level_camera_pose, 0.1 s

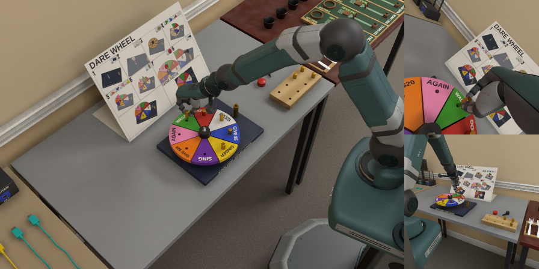R -55 1109 972, -8 100 4, -89 -9 45, 2, tips 15 34 124, 16 57 125, 7 45 63. Base. Camera 1224, 0 78 62, 100 1 0
R486777493492600504411491545002t500500500i500500500m500500500 B500500500

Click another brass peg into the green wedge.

R486778493492600504411491545000t502514495i502486495
